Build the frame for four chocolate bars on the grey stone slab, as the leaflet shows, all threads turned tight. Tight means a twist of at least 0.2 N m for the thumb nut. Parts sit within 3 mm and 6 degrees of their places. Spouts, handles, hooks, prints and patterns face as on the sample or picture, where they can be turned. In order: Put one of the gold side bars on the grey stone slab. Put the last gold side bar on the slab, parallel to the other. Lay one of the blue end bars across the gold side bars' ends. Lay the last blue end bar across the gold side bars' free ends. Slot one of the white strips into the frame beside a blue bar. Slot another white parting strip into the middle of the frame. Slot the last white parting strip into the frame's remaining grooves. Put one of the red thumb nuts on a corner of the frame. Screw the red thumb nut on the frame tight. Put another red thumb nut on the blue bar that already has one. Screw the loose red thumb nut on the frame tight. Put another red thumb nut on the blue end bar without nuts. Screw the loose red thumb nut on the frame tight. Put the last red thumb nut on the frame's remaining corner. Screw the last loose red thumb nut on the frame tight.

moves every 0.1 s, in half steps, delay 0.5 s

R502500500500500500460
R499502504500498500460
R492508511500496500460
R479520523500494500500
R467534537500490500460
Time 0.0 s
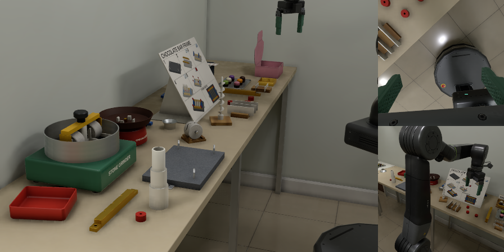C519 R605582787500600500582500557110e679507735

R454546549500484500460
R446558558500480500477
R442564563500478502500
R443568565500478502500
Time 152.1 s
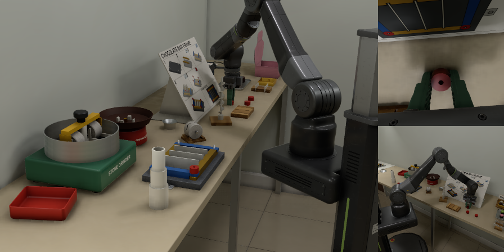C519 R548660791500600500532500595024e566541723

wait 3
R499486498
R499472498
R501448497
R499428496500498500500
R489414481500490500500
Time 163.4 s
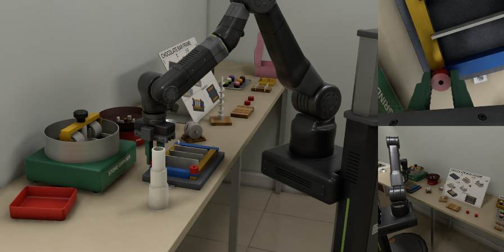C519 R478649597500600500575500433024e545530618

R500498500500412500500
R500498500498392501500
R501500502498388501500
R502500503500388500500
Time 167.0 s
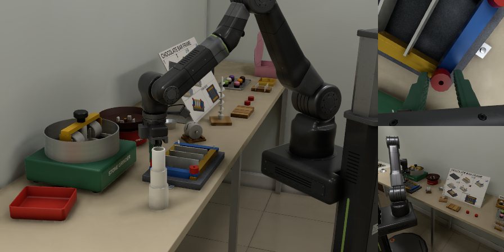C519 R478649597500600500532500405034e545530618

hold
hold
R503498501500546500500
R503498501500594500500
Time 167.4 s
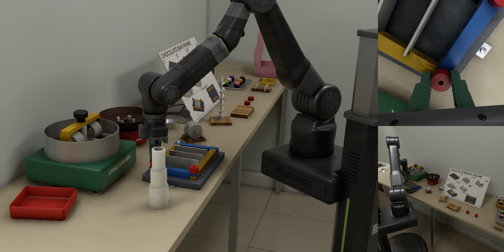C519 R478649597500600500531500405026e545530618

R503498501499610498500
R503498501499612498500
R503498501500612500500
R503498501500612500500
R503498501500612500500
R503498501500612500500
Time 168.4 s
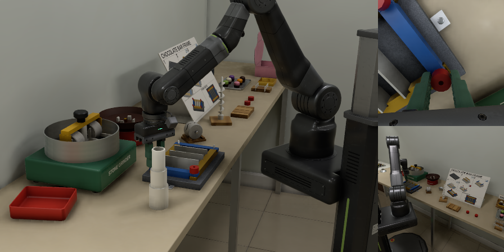C519 R478649597500600500413500452026e545530618

R504498502500612500500
R504498502500612500500
R504498502500612500500
R504498502500612500500
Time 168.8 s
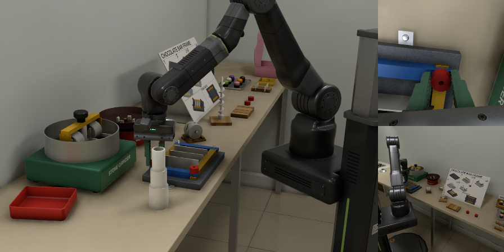C519 R478649597500600500405500533026e545530618

R504498502500612500500
R504498502500612500500
R504498499500612500500
R504498499500612500500
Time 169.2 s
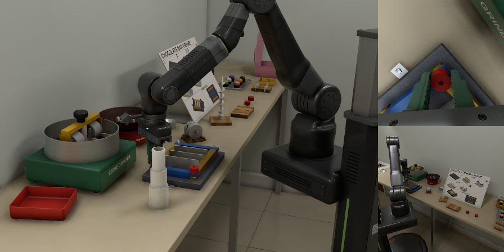C519 R478650597500600500461500592026e545530618

R504498499500612500500
R504498499500612500500
R504498499500612500500
R503498501500612500500
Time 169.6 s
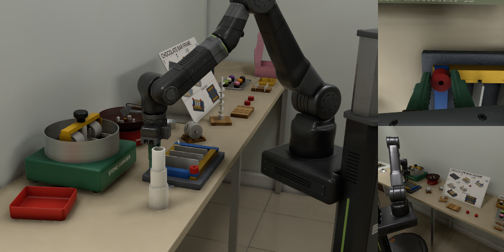C519 R478650597500600500542500591026e545530618

R503498501500612500500
R503498501500612500500
R503498501500612500500
R503496501500604500510
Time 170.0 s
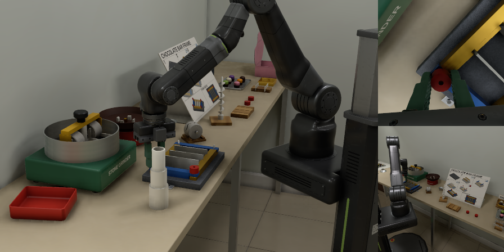C519 R478650597500600501596500529026e545530618

R503496501500566500508
hold
hold
R500500500500492500500
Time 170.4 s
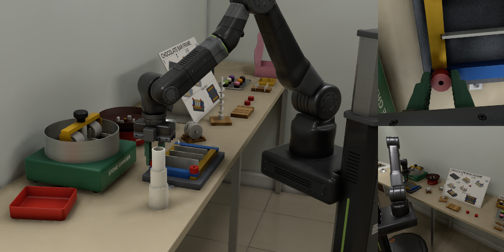C519 R478650597500600500586500448026e545530618

R500500500500454500500
R501500502498412501500
R501498502498392501500
R501498502500388500500
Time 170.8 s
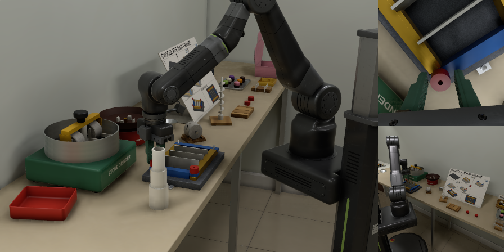C519 R478649597500600500567500426036e545530618

R501498502500388500500
R501500502500388500500
R501500502500388500500
R503500501500388500500
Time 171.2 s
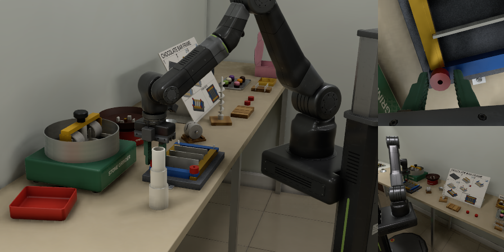C519 R478649597500600500596500471034e545530618

R503498501500388500500
R501498502500388500500
R501498502500388500500
R501498502500388500500
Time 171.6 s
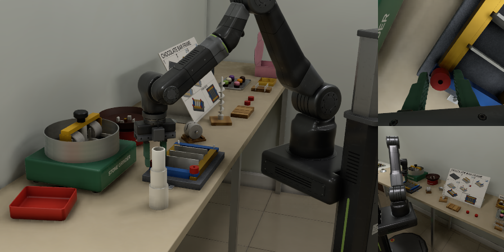C519 R478649597500600500585500552034e545530618

R501498502500388500500
R501500502500390500500
R500500500498390501500
R500498500498388501500
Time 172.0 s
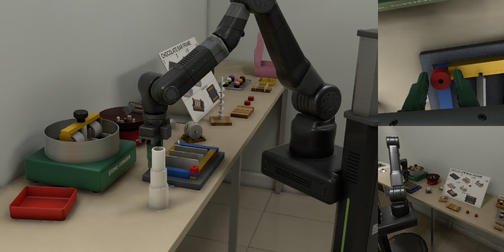C519 R478649597500600500518500598034e545530618

R501498502500388500500
R501498502500388500500
R501500502500388500500
R501500502501388502500
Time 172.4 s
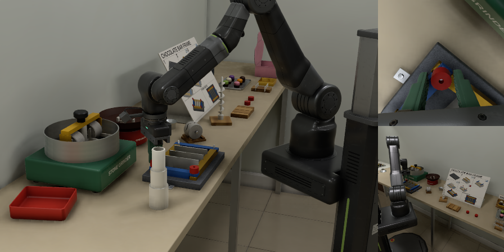C519 R478649597500600500439500579034e545530618

R501498502501388502500
R503498501500388500500
R501498502500388500500
R501500502500388500500
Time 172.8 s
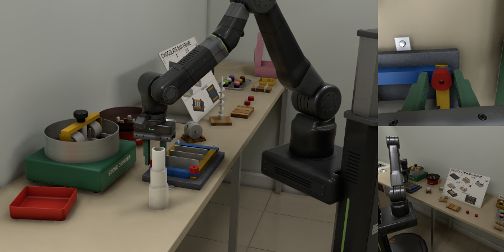C519 R478649597500600500400500508034e545530618

R501500502500388500500
R501498502500390500500
R501498502498390501500
R503498501498396501500
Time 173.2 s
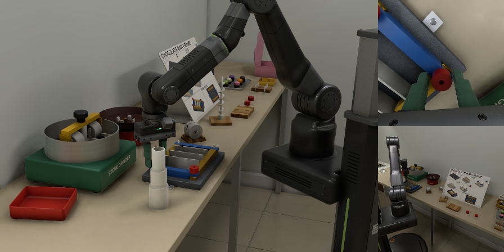C519 R478649597500600500428500431034e545530618

R503500501500434500500
R500498500500476500500
hold
R501498502500500500466
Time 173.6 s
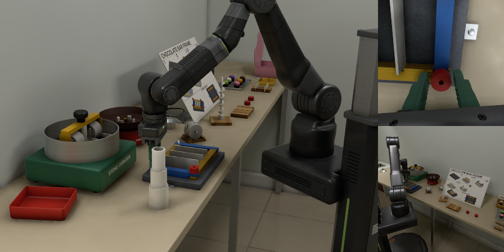C519 R478649597500600500502500400034e545530618

hold
hold
R501500502
hold
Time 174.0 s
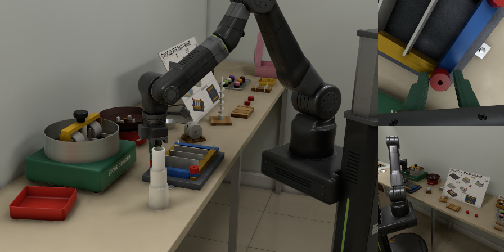C519 R478649597500600500532500405034e545530618

hold
hold
hold
R503500501500548500500
R503500501500594500500
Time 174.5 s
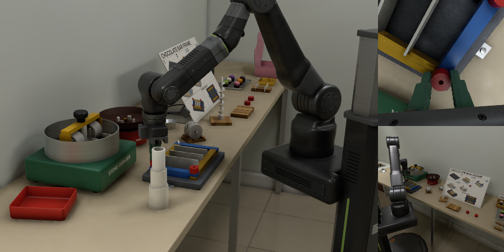C519 R478649597500600501532501405025e545530618

R503500501498610501500
R501500502498612501500
R501500502499612498500
R501500502499612498500
R501500502500612500500
R501500502500612500500
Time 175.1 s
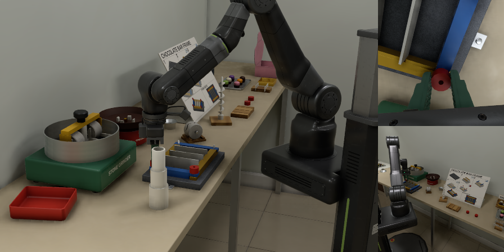C519 R478649597500600501488501401025e545530618

R503500501500612500500
R504500502500612500500
R504500502500612500500
R504498502499612498500
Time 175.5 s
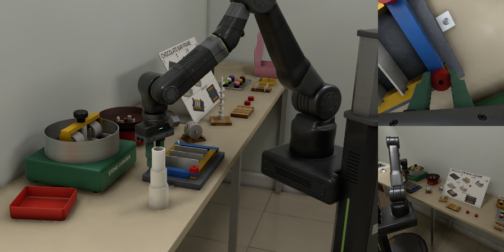C519 R478649597500600500418500443025e545530618

R504498502499612498500
R504498502499612498500
R504498502499612498500
R504498502499612498500
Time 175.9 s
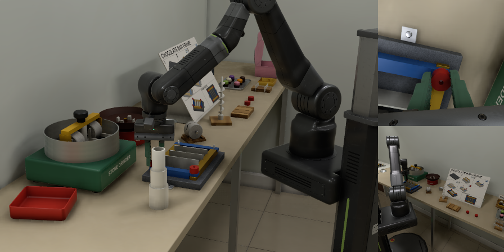C519 R478649597499600500403499523025e545530618

R506498501499612498500
R506498501499610498500
R506498501499610498500
R504498499499612498500
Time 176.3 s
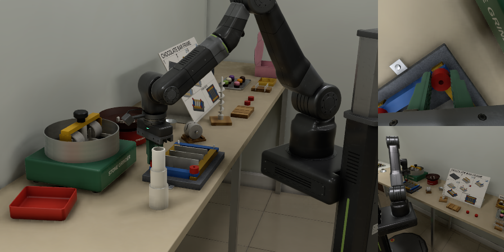C519 R478649597499600500452499588025e545530618

R504498499499612498500
R504498499497612499500
R504498499498612501500
R504498499500612500500
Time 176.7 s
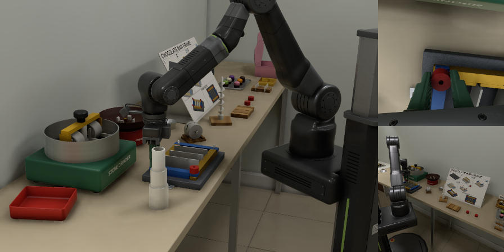C519 R478649597499600501532500595024e545530618

R504498499500612500500
R503498501500612500500
R503498501500612500500
R503498501500604500510
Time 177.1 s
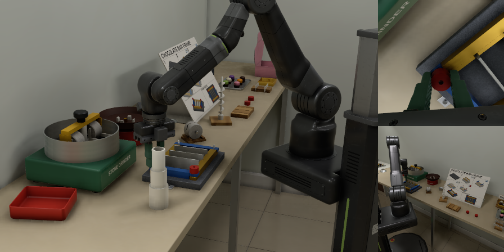C519 R478649597500600500592500539025e545530618

R502498499500566500500
R502498499500524500500
hold
R501498502500492500500
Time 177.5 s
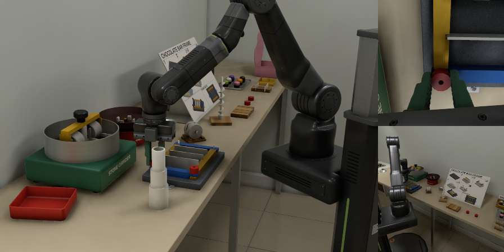C519 R478650597500600500591500458024e545530618

R501498502500460500500
R501498502498424501500
R501500502498408501500
R501500502500404500500
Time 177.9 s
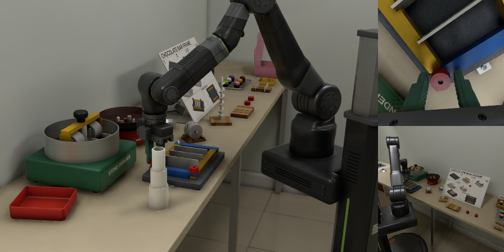C519 R478649597500600500567500426034e545530618

R501498502500404500500
R501498502500404500500
R501498502500404500500
R503500501500404500500
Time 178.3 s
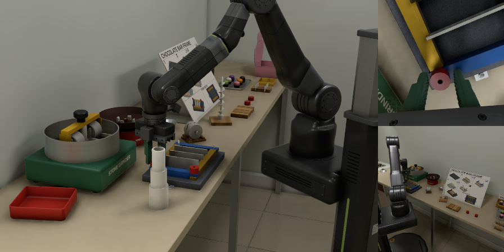C519 R478649597500600500590500456034e545530618

R503500501500406500500
R501498502500406500500
R501498502500404500500
R501498502500404500500
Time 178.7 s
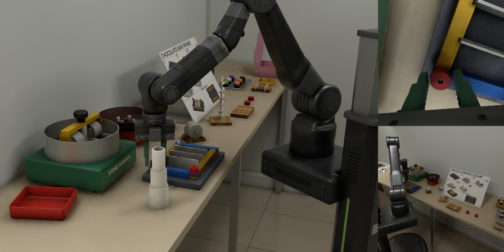C519 R478649597500600500596500526034e545530618

R500500500500404500500
R500500500500410500500
R501498502500444500500
hold
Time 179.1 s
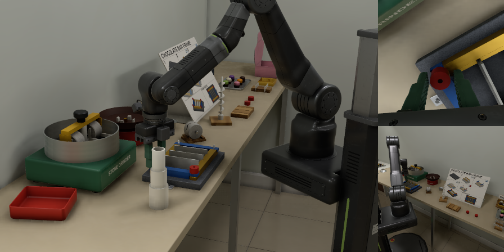C519 R478649597500600500556500583034e545530618

hold
R501500502500500500466
hold
hold
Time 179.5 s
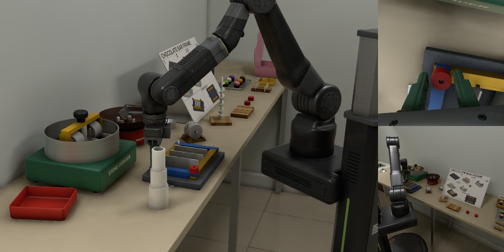C519 R478650597500600500492500600034e545530618

hold
R503498501498506501500
R503498501498540501500
R501498502500574500500
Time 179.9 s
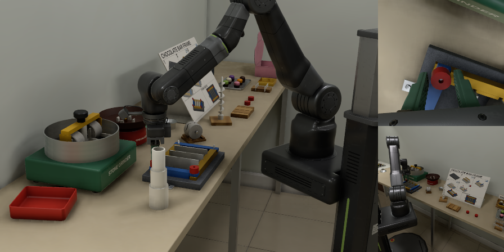C519 R478649597500600500489500599027e545530618

R500498500500590500500
R501498502500592500500
R501498502500592500500
R501498502500594500500
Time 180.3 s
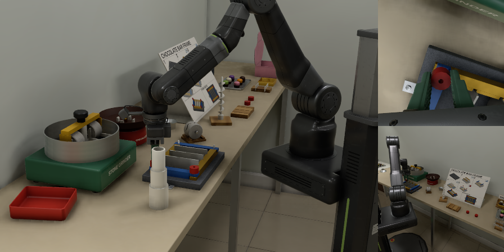C519 R478649597500600500501500600025e545530618

R501498502500594500500
R501498502500592500500
R502498503500594500500
R502498503500594500500
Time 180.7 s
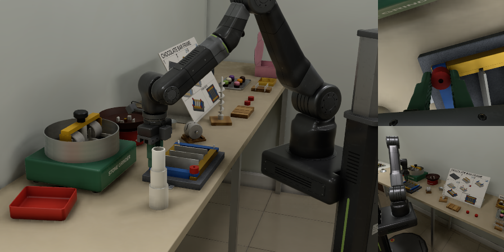C519 R478649597500600500564500577024e545530618

R502498503500596500500
R504498502500590500500
R504498502500558500500
hold
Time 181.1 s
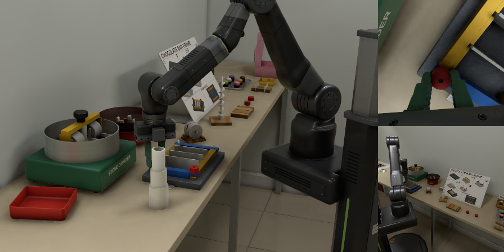C519 R478649597500600500598500519025e545530618

hold
hold
R503500501500546500500
R503500501500586500500
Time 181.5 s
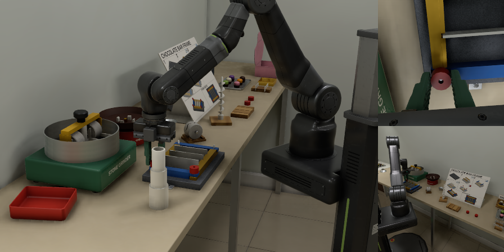C519 R478649597500600500592500462027e545530618

R503498501500564500500
R503498501500524500500
hold
hold
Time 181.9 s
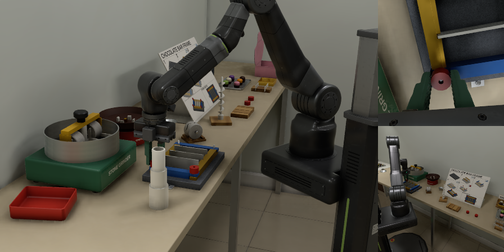C519 R478649597500600500586500448026e545530618

R503498501498502501513
hold
hold
hold
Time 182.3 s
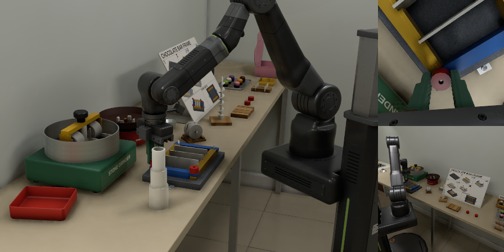C519 R478649597500600501568501427025e545530618

hold
hold
hold
R501488502
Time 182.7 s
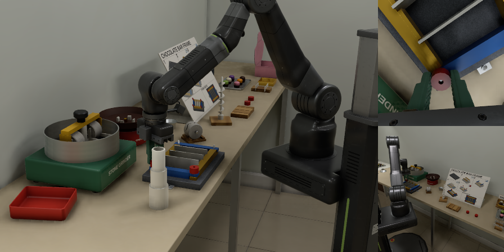C519 R478649597499600500567501426035e545530618

R501472502
R504448507500498500500
R513432515500496500503
R535436541500492500500
R556448568500486500500
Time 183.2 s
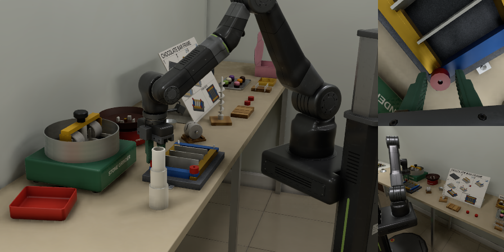C519 R478649597500600500567500426038e546529618

R566462583500482500500
R568470586500482500500
R571474587502482499500
R572476589502480499500
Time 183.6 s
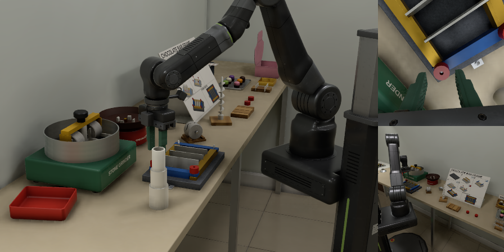C519 R482636601500600500570500428040e554522624

R571476590500480500500
R568476589500482500500
R568478589502482499500
R566482593502480499500
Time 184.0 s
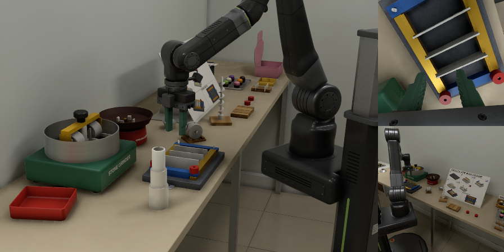C519 R496629620499600500579501438041e568513635

R564484597502480499500
R562486598502482499500
R557488599502482499500
R554492601500480500500
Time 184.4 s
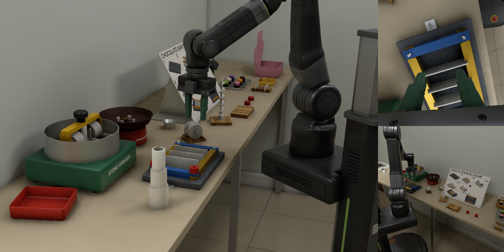C519 R511624639499600500587501450041e584507646

R552494602502480499500
R549496604502482499500
R548498606502482499500
R546500607502482499500
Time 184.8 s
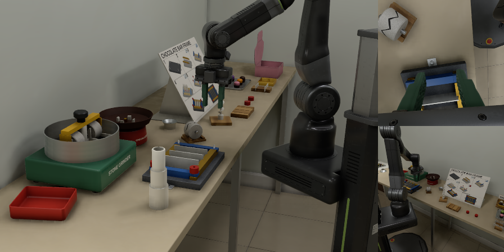C519 R524621660499600500593500463041e597505652

R546500607502480499500
R544500608502480499500
R544502608503482501500
R543504609503482501500
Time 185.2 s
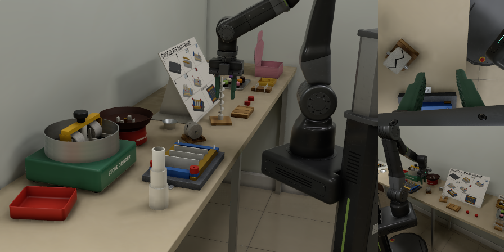C519 R536621682500600499597500477041e603505653

R541508610502480499500
R538512610502480499500
R534518610502480499500
R530522612503482498500
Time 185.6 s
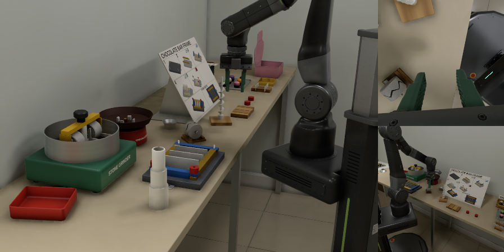C519 R546621704499600499600501491041e600505655

R528528612503482498500
R524532610502480499500
R521536609502480499500
R516540610503482501500
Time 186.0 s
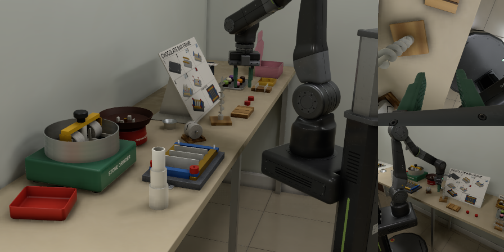C519 R554623728499600499600501506041e592507666

R515542608503482501500
R515544608502480499500
R514544606502480499500
R515544604500482500500
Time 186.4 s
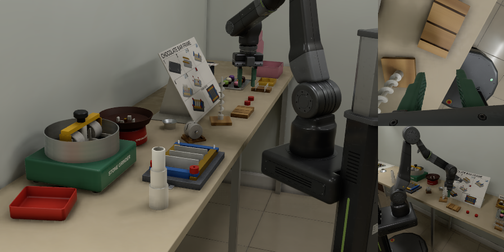C519 R560630751500600499598500520041e584512684

R514538592501484502500
R512532579503486501500
R508520555503490501500
R504512531502494499500
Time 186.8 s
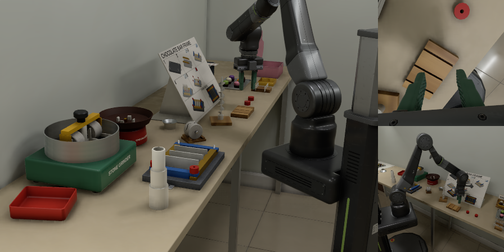C519 R563639774500600499594500534041e579522704

R502504513
hold
hold
hold
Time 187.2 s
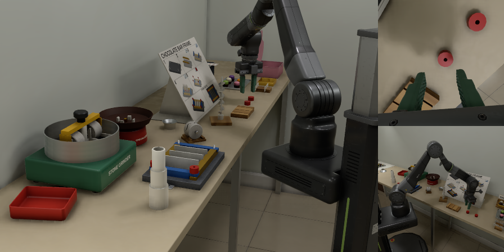C519 R566647791500600499590501544041e578532718

hold
hold
R498498494
hold
hold
